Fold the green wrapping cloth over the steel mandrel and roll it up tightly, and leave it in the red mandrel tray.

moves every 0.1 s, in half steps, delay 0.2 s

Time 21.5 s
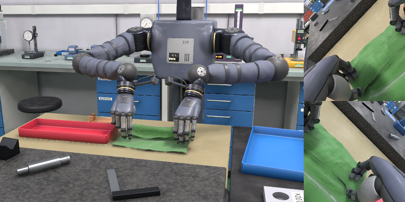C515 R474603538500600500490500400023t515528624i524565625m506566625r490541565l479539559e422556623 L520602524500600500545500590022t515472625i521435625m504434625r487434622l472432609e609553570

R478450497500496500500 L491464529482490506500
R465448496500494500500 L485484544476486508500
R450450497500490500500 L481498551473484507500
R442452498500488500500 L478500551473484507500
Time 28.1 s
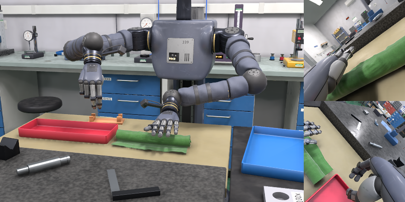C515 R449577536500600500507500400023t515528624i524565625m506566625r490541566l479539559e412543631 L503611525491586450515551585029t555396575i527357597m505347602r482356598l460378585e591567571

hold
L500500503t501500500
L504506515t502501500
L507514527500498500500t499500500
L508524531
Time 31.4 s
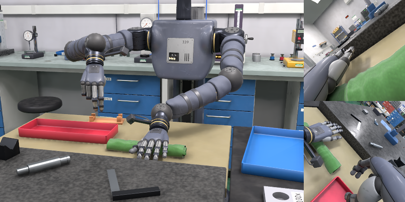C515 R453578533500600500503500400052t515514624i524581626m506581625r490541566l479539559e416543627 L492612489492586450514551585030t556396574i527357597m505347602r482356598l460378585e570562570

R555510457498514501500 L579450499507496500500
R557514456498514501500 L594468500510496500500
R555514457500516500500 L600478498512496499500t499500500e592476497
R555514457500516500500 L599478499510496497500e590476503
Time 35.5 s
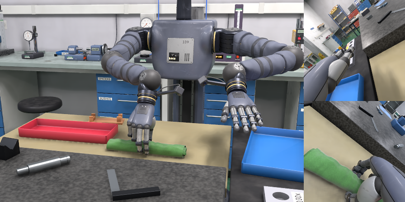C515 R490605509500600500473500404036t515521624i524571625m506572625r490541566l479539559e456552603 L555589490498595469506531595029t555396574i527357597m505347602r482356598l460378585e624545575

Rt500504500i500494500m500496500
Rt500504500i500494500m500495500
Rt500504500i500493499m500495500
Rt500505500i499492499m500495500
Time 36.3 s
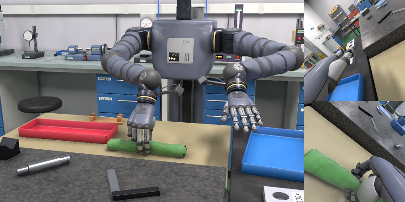C515 R490605509500600500473500404025t515524625i524564626m507564627r490541566l479539559e456552603 L555589490498595469506531595029t555396574i527357597m505347602r482356598l460378585e624545575

Rt502526493i498487496m499488495r500500497l500500497
R498500501t503534488i497483494m499484493l501500497
R498492501r500500497
R498478501r500500497l501501498
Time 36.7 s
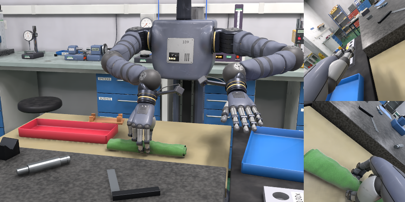C515 R490605509500600500473500404024t514524625i524563626m506564626r490541563l479539557e456552603 L555589490498595469506531595029t555396574i527357597m505347602r482356598l460378585e624545575

R500454500l501501498
R502430499498500501500t501508499i500496499m500497499r500500504l500499504
R495414504t502519495i500491497m500492496r500500503l500499503
R481416511t503530490i499485495m499486494r500501499l499500500e471458504
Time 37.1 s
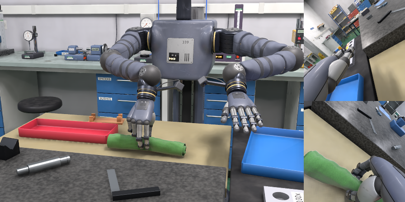C515 R490598509500600500473500404024t514524625i523564626m506564626r490540562l479540556e455549602 L555589490498595469506531595029t555396574i527357597m505347602r482356598l460378585e624545575

R457438522t504535488i498483494m499484493r500500497l501500497e450468513
R431474538502502499500t502518493i498492497r500500497l501501498e427490526
R413500547i498492497m500495498r500500497l501501498e414506539
R411504548t499488505i501503502m501505504r500500505l500500504e416508545
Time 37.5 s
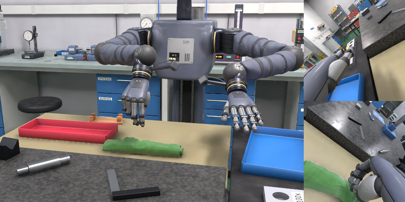C515 R482585513500600500472499404000t516547619i523554623m506552621r490541561l479539556e444543605 L555589490498595469506531595029t555396574i527357597m505347602r482356598l460378585e624545575

R444502532t500493503i500502501m501504503r500499505
Rt499491504i501503502m501505503
Rt500502500i500499500m500499500
Rt500498501i500501500m500501501r500500501
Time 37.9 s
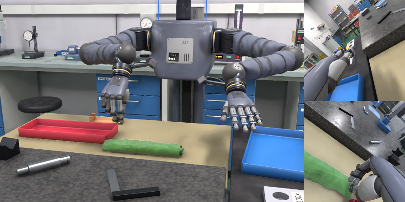C515 R469585520500600499472500404001t516540623i523556625m506555624r491540565l479539559e433544612 L554589490498595469506531595029t555396574i527357597m505347602r482356598l460378585e624545575

Ri500499500m500500501
hold
hold
R514504495t500492500i500508500m500508500
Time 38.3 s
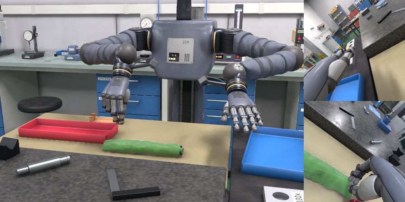C515 R470585520500600500472500404004t515538624i524556625m507556626r491540566l479539560e433544612 L555589490498595469506531595029t555396574i527357597m505347602r482356598l460378585e624545575

R524508489500498500500t500483500i500517500m500517500
R531510485t500477500i500520500m500523499
R534510482500498500500t500474500i500526500m500524500
R535510484500498500500m500517500
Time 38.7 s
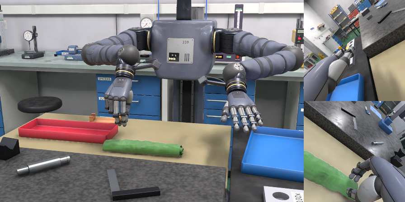C515 R474586518500600500473500404035t515522624i524571625m507573625r491540566l479539560e436545610 L555589490498595469506531595029t555396574i527357597m505347602r482356598l460378585e624545575

R535510484500496500500
R535510484
R535512484
R531514485498498501500
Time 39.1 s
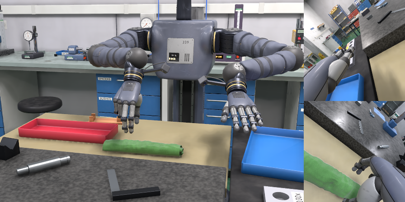C515 R482589514500600500475501403070t515504624i524590625m507589625r491540566l479539560e444545606 L555589490498595469506531595029t555396574i527357597m505347602r482356598l460378585e624545575

R525518487
R517522492499498498500
R509522496
R502514499500500500500
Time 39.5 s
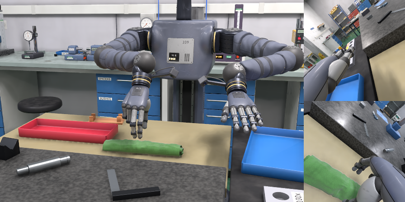C515 R487593511500600500476500403071t515504624i524590625m507589625r491540566l479539560e449547604 L555589490498595469506531595029t555396574i527357597m505347602r482356598l460378585e624545575

hold
hold
hold
R502510496
R504524492
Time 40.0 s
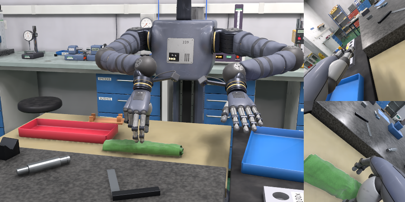C515 R488595511500600500476500403071t515504624i524590625m507589625r491540566l479539560e450548604 L555589490498595469506531595029t555396574i527357597m505347602r482356598l460378585e624545575

R505536494e512512499
R504542495e510512500
R502538496
R502530499
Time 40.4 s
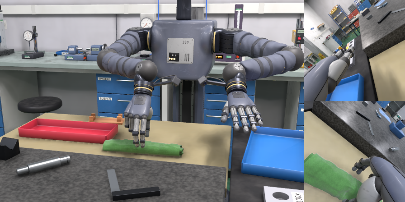C515 R489600510500600500476500403071t515504624i524590625m507589625r491540566l479539560e452551603 L555589490498595469506531595029t555396574i527357597m505347602r482356598l460378585e624545575

R500516500
hold
hold
hold
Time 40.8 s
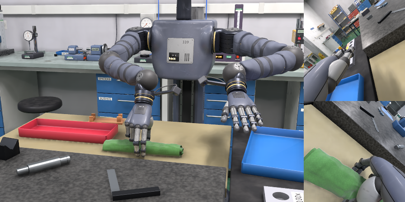C515 R489606509500600500476500403071t515504624i524590625m507589625r491540566l479539560e453553604 L555589490498595469506531595029t555396574i527357597m505347602r482356598l460378585e624545575

Rt500506500i500495500m500495500
hold
Rt500506500i500495500m500495500
Rt500505500i500495500m500495500
Rt500505500i500495500m500495500
Rt500504500i500495500m500495500
